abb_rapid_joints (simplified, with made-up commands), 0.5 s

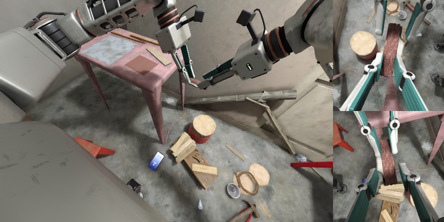R joints 122 14 -60 93 115 -98 -167, 678 81 757, 0 59 -81, 100 0 0, 42. L joints 124 45 -63 103 132 -101 -4, 680 149 741, -1 -51 -86, -100 3 -1, 23. Torso joints 15. Camera 342 37 1039, 45 28 -85, 53 -85 0
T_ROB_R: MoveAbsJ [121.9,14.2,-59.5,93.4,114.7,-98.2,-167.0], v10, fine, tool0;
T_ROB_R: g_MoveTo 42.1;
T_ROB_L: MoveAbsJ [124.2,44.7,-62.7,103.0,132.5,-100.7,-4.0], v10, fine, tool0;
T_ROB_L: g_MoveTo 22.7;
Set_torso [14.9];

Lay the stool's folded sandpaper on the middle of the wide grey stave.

T_ROB_R: MoveAbsJ [126.9,17.5,-57.7,94.3,122.3,-102.0,-164.9], v150, fine, tool0;
T_ROB_L: MoveAbsJ [127.1,44.9,-64.0,96.7,136.0,-108.2,-8.6], v80, fine, tool0;
T_ROB_L: g_MoveTo 20.8;
